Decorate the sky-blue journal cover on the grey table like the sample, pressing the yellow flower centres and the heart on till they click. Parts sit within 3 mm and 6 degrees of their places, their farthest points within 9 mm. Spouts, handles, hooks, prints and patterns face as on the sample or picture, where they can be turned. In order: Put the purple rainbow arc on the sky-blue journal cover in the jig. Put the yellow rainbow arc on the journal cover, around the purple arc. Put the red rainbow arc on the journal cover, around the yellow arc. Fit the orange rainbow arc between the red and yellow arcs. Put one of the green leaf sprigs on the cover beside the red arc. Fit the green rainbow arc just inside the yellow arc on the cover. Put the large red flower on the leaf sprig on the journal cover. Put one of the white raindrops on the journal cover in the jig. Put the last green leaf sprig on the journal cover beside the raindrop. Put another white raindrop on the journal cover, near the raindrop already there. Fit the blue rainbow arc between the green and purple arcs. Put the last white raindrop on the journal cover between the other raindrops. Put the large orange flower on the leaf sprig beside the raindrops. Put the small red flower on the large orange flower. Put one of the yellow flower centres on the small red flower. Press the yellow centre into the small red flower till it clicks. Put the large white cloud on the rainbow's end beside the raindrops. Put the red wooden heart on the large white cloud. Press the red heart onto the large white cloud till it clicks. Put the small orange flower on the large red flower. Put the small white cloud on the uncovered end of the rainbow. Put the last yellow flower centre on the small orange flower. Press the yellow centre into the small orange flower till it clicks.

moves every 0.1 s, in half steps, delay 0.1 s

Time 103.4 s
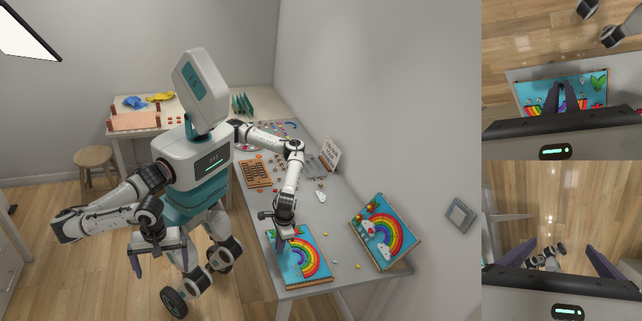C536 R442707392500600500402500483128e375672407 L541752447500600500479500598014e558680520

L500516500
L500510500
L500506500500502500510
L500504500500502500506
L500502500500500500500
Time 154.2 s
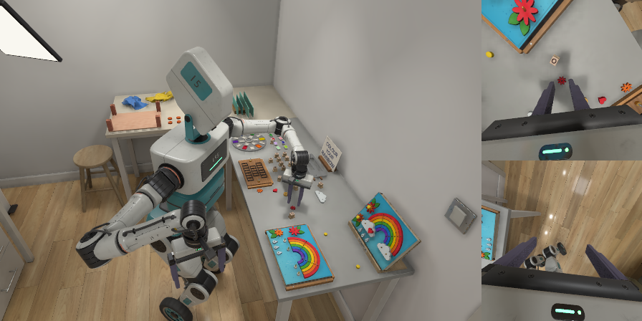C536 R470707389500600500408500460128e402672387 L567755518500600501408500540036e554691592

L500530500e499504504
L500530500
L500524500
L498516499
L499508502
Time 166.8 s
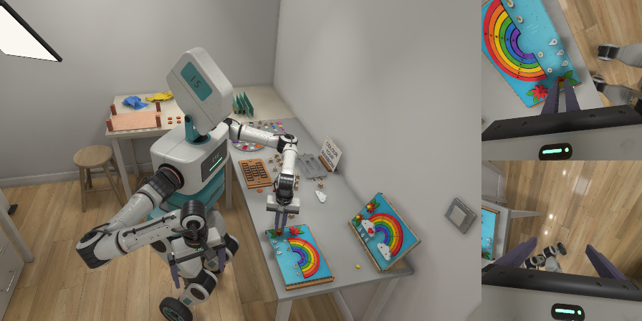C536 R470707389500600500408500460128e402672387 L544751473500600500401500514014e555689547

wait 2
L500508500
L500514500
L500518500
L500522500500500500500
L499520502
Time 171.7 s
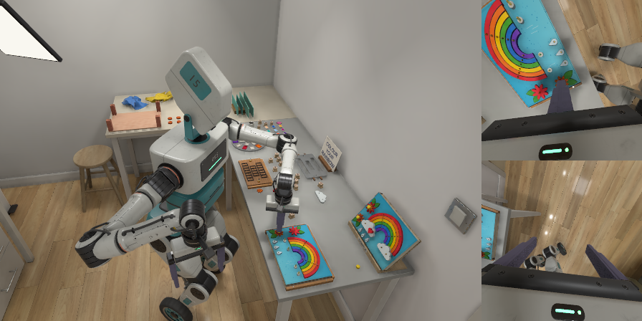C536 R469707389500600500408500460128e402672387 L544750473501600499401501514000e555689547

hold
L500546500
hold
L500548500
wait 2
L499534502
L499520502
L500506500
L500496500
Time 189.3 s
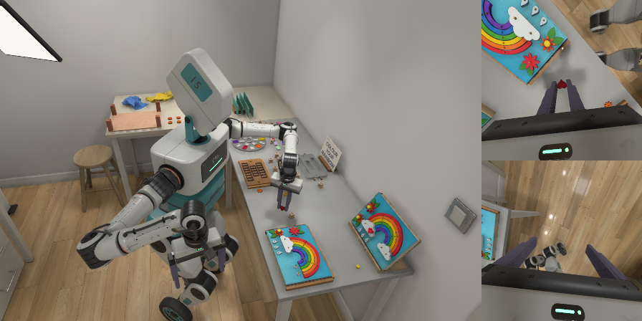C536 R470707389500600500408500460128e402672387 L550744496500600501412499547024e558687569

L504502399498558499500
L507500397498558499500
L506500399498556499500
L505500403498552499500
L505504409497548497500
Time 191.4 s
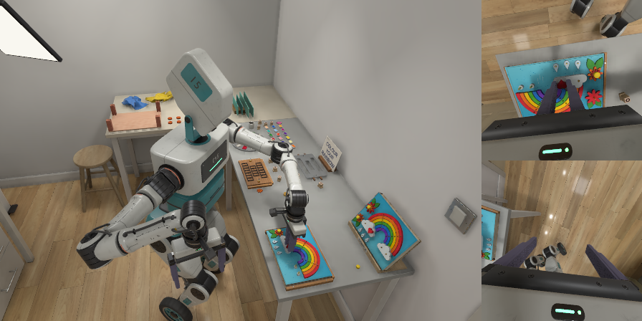C536 R470707389500600500408500460128e402672387 L552751451500600501478499598024e546687526

hold
hold
L500512500500500500500
L500518500
L500522500
L500526500
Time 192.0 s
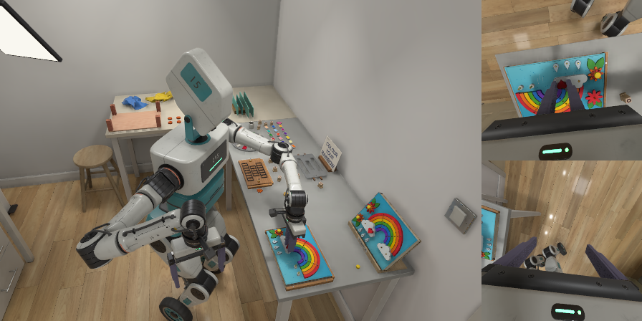C536 R470707389500600500408500460128e402672387 L552752451501600500478500598025e546687526

L500524500
hold
L500514500
L500506500
L500500500
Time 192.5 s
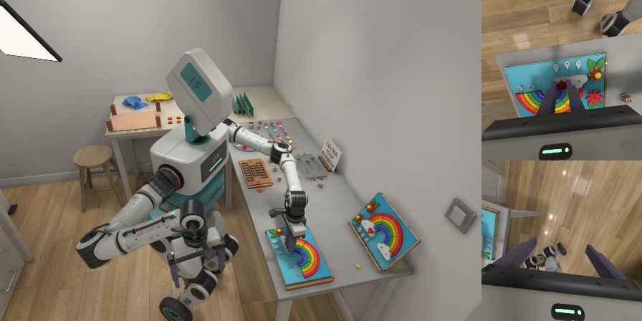C536 R470708389500600500408500460128e402672387 L552752451500600500478500598024e546688526

L500496500
L500496500
hold
hold
hold
hold
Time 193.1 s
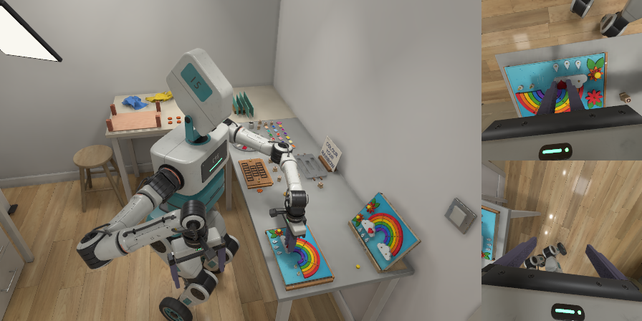C536 R470707389500600500408500460128e402672387 L552752451500600500478500598024e546687526

L500502500500500500510
L500502500500500500506
hold
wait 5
L500494500
L500488500
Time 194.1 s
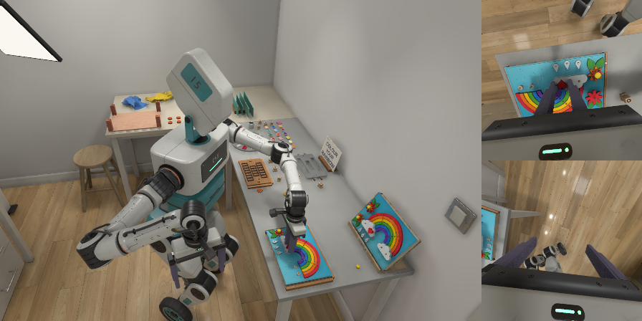C536 R470707389500600500408500460128e402672387 L552752451500600500478500598030e546687526

L500486500
L500488500
L500492500
hold
hold
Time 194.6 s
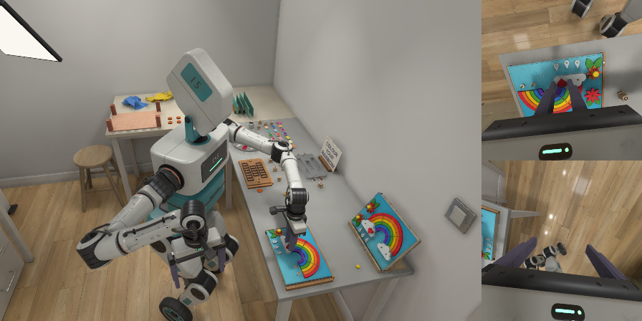C536 R470707389500600500408500460128e402672387 L552749451500600500478500598030e546686526

L500502500500500500482
hold
L500500500
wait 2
L498502499
L498504499
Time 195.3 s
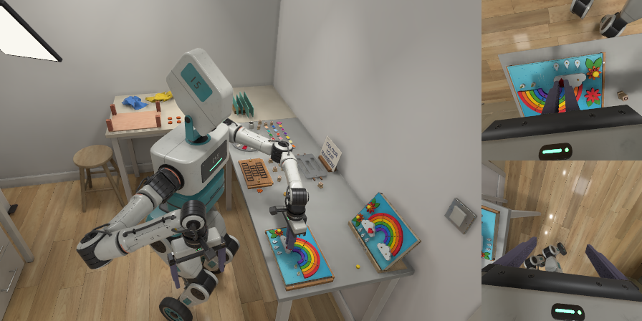C536 R470707389500600500408500460128e402672387 L552749451500600500478500598012e546686526

L498508499
L500512500
L500512500
L500514500
hold
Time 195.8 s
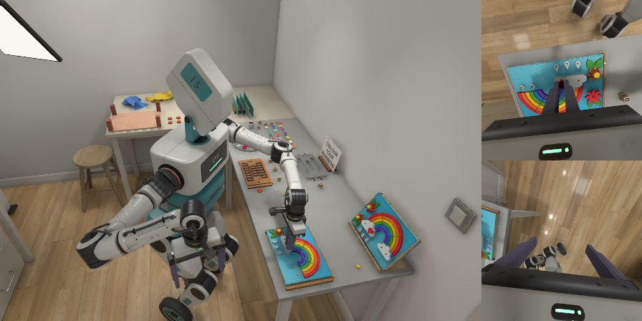C536 R470707389500600500408500460128e402672387 L552750451500600500478500598012e546686526

hold
L499520502
L499526502
L499534502
L500538500
L500542500
L500544500
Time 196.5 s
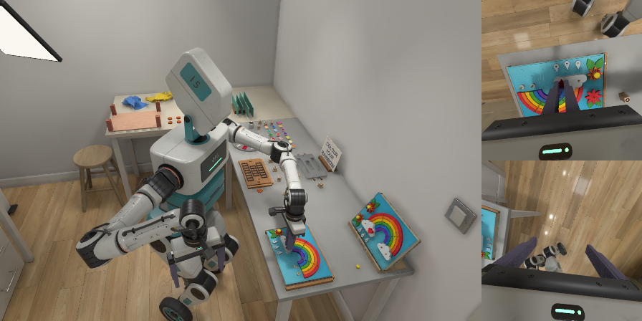C536 R470707389500600500408500460128e402672387 L552750451501600500478501598012e546687526

L499546502
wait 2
L500532500
L500518500
L500506500
L500496500
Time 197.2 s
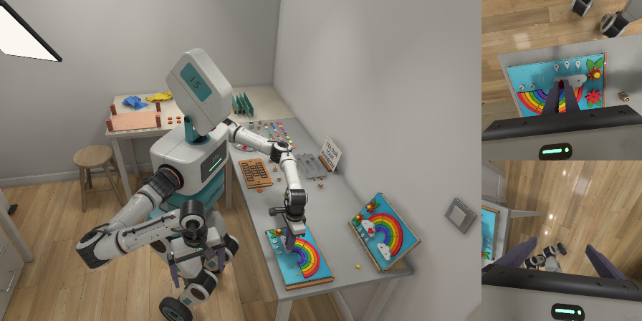C536 R470708389500600500408500460128e402673387 L552750451500600500478500598012e546686526

L500494500
hold
hold
hold
L500498500
L500492500498500499500
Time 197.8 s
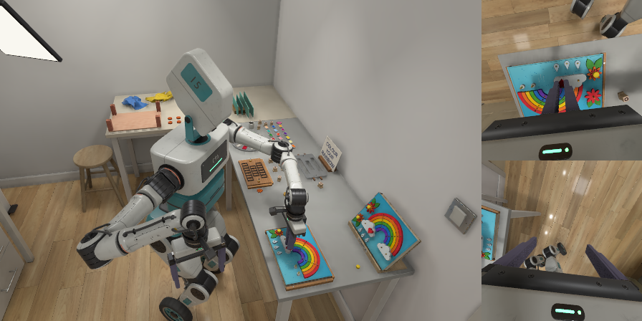C536 R470707389500600500408500460128e402672387 L552749451500600500478500598012e546686526

L500482500
L500476500
L498480499
L498488499
L500494500
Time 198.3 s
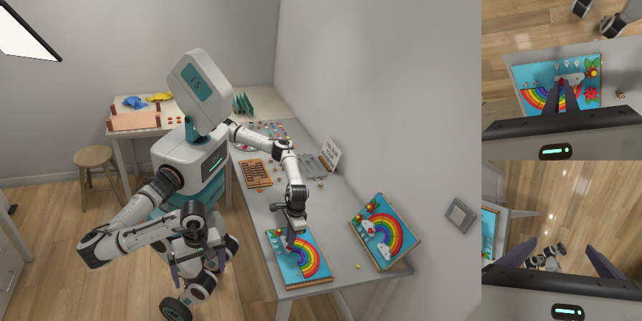C536 R470707389500600500408500460128e402672387 L552745451500600499478501598012e547684526

hold
hold
hold
B498500505
B494500519
B488500536
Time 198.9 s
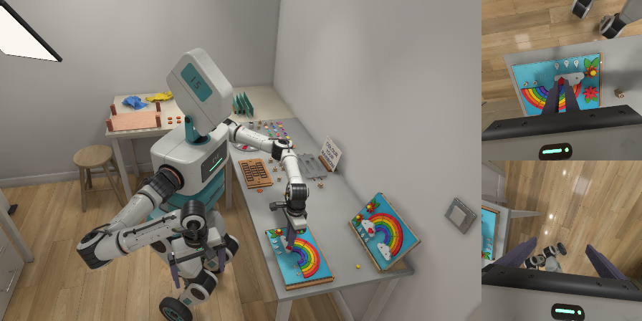C536 R470707389500600500409500459128e403672387 L552744452500600500477500597012e546683527

R501498503 L501500503 B483499550
L501500503 B481499555
R502500501 B483499550
B488500536
R501502498 B494500517
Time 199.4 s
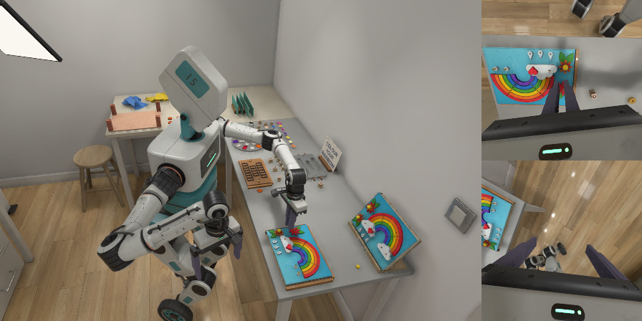C536 R485707399500600500417500444128e419672385 L554744475500600499461501592012e536683548

R499502497
R497502497 L499500497
L499500497
hold
hold
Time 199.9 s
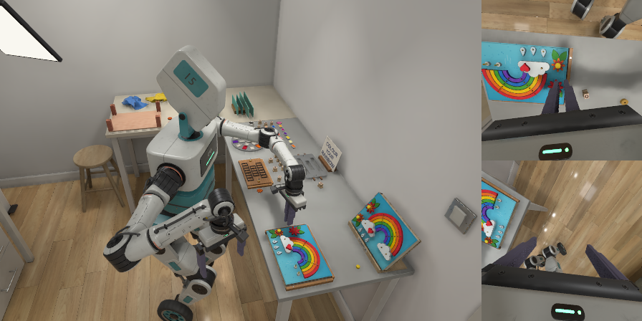C536 R487708401500600500419500442128e421672385 L554744478500600500458501591012e534683551

L498500508500496500532
L492500520502490501500
L484500545502476501500
L476500570500462500500
L468500589499452502500
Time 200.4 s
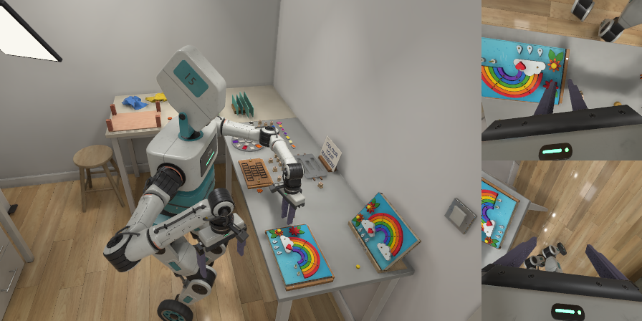C536 R487708400500600500419500442128e421672385 L552744483500600500450500587042e535684556

L464500596499448502500
L463500599500446500500
L462500601501446503500
L462500601501446503500
L463500599501446503500
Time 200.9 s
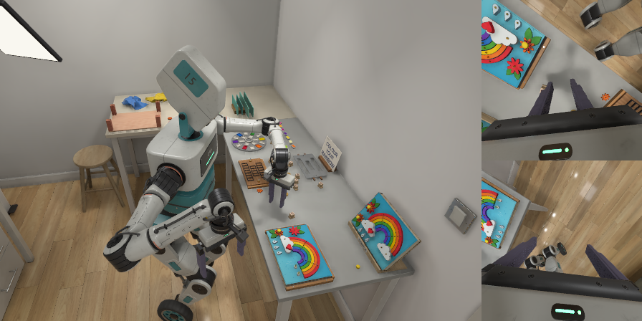C536 R487707401500600500419500442128e421672385 L543744509501600499416501554044e538686584

L463500599501446503500
L465500600501446503500
L465502598501446503500
L465504592501450503500
L473514573502460501500
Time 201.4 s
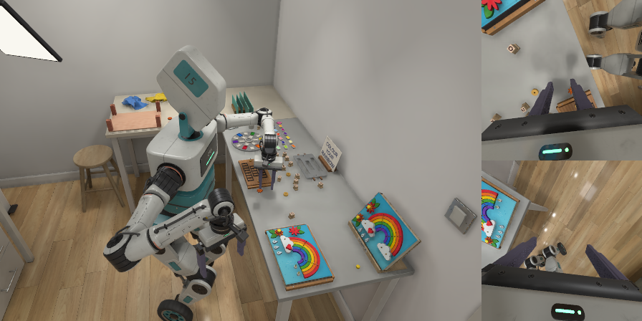C536 R487707401500600500419500442128e421672385 L533744536500600500400500506044e531688611

L482524553502470501500
L491530531502482501500
L496532513
L499528504
L498522499
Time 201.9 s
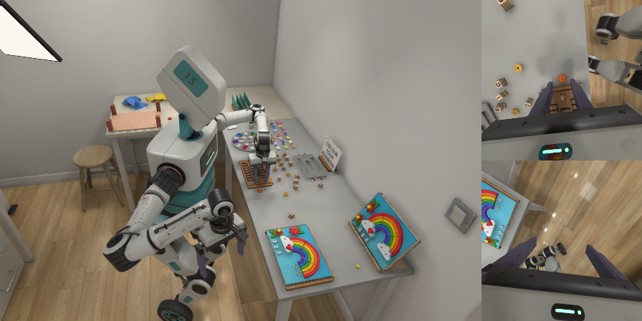C536 R487707401500600500419500442128e421672385 L528751549500600500402501482044e523690623

L500514500
hold
hold
hold
L501506498497500501500
L499514496
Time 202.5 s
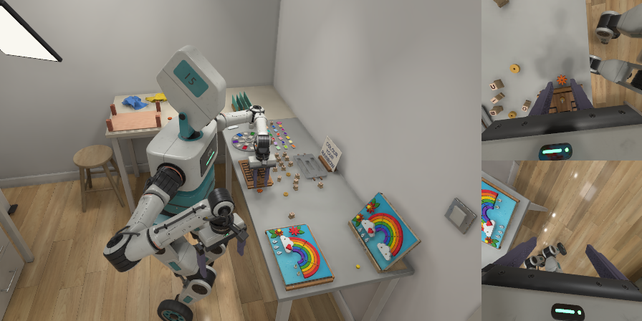C536 R487707401500600500419500442128e421672385 L528754549500600501402500482044e523692623

L499522497
L500528500
L500530500
L500526500
L500516500
